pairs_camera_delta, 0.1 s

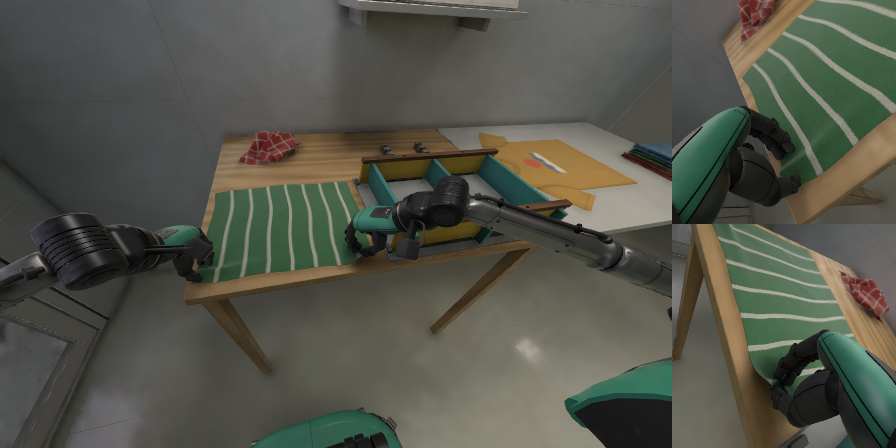R 60 59 505, -7 67 74, -84 -44 33, 8, tips 16 38 121, 22 61 124, 6 62 123, -10 41 59, -21 40 54. L -271 88 450, -5 69 72, 8 72 -69, 23, tips 15 -27 125, 24 -65 125, 6 -65 125, -10 -40 66, -21 -39 60. Base. Head -14 33. Camera 1197, 6 -69 -73

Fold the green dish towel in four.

R: position x=-2 y=+3 z=+3 rotation rx=-0.4 ry=+0.3 rz=-0.3 grip=-3 thumb thumb_x=+0 thumb_y=+2 thumb_z=+0 index index_x=+0 index_y=-1 index_z=+0 middle middle_x=+0 middle_y=-2 middle_z=+0 ring ring_x=+0 ring_y=+1 ring_z=-2 little little_x=+0 little_y=+1 little_z=-2 | L: position x=-1 y=+2 z=+2 rotation rx=-0.2 ry=-0.1 rz=+0.0 grip=-8 thumb thumb_x=+0 thumb_y=-5 thumb_z=+0 index index_x=+0 index_y=+5 index_z=+0 middle middle_x=+0 middle_y=+4 middle_z=+0 ring ring_x=+0 ring_y=+0 ring_z=+0 little little_x=+0 little_y=+0 little_z=+0 | base forward=+0 left=+0 turn_left=+0.0 | head pan=+0.2 tilt=+0.0
